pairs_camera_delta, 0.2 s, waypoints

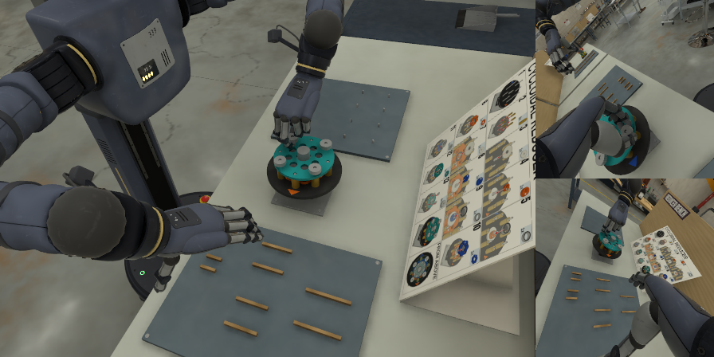R -91 114 611, 10 68 73, 77 -51 37, 96, tips 15 -26 115, 21 119 115, 4 121 117, -12 121 113, -28 117 92. L 51 -89 890, 10 68 73, 57 -64 52, 13, tips 22 -33 124, 23 -61 124, 6 -61 124, -10 -43 56, -22 -42 51. Base. Camera 707, -9 -68 -73

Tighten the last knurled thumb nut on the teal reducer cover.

R: position x=+0 y=+1 z=+0 thumb thumb_x=+0 thumb_y=+0 thumb_z=+0 middle middle_x=+0 middle_y=+0 middle_z=+0 little little_x=+0 little_y=+0 little_z=+0 | L: position x=+0 y=+2 z=+0 rotation rx=+0.9 ry=+6.2 rz=+6.8 grip=-13 thumb thumb_x=-13 thumb_y=-30 thumb_z=-14 index index_x=-1 index_y=+12 index_z=-5 middle middle_x=+0 middle_y=+11 middle_z=-4 ring ring_x=+0 ring_y=+0 ring_z=+0 little little_x=+1 little_y=+1 little_z=+1 | base forward=+0 left=+0 turn_left=+0.0
